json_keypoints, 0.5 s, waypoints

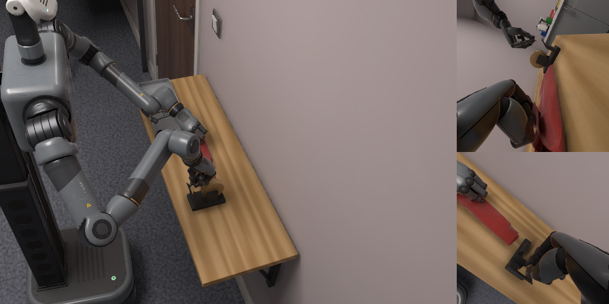R 482 -211 986, -29 -4 -96, 95 11 -29, 0, tips 17 39 124, 24 51 125, 6 49 126, -14 43 56. L 558 49 898, 58 -22 -78, -21 89 -41, 0, tips 23 -44 81, 23 -47 124, 6 -44 75, -13 -41 67. Base. Camera 254 -1188 2254, 22 63 -74, 97 -24 7
{"right": {"points": [516.6, -207.0, 1100.3, 472.2, -212.5, 988.5, 491.2, -210.2, 982.7], "thumb": [16.5, 38.8, 124.1], "index": [23.8, 50.7, 125.0], "middle": [5.6, 48.8, 125.8], "ring": [-13.6, 43.3, 56.1]}, "left": {"points": [488.3, 75.6, 991.8, 556.1, 58.1, 893.8, 560.4, 40.4, 902.0], "thumb": [23.4, -43.8, 80.5], "index": [23.5, -47.2, 123.8], "middle": [5.6, -43.9, 74.9], "ring": [-13.1, -40.5, 66.5]}, "base": [0.0, 0.0, 0.000]}

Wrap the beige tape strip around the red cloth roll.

{"right": {"points": [522.7, -208.7, 1106.3, 479.3, -213.9, 994.1, 498.3, -211.6, 988.4], "thumb": [17.7, 52.5, 119.5], "index": [22.9, 43.3, 122.8], "middle": [5.6, 41.6, 121.7], "ring": [-13.4, 43.3, 56.1]}, "left": {"thumb": [24.0, -44.1, 80.2], "index": [23.6, -46.9, 124.1], "middle": [5.6, -43.6, 75.5], "ring": [-13.1, -40.5, 66.4]}}
